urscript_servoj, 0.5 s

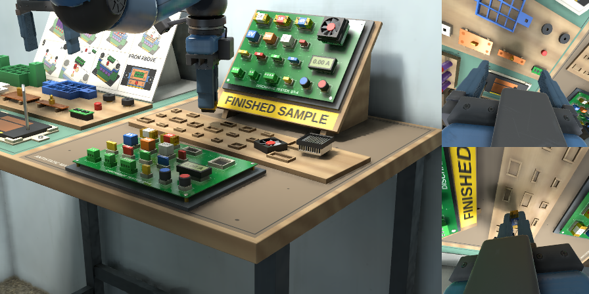R joints -6 26 71 0 -97 77, 590 -159 878, 0 0 -100, -95 -33 0, 13. L joints -5 16 101 0 -111 13, 532 174 956, 9 -1 -100, 14 -99 2, 94. Torso joints 747. Base. Camera -413 -874 1217, 78 53 -33, 56 -83 -2
servoj([-0.1102, 0.4547, 1.2352, 0.0031, -1.6875, 1.3497]) # right
rq_move(220) # right
servoj([-0.0919, 0.2729, 1.7577, -0.0013, -1.9431, 0.2313]) # left
rq_move(0) # left
set_torso([0.747])
set_base([0.000, 0.000, 0.0000])

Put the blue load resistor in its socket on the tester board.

servoj([-0.0717, 0.3141, 1.4497, 0.0024, -1.7696, 0.4961]) # right
rq_move(255) # right
set_base([0.000, 0.000, -0.0002])
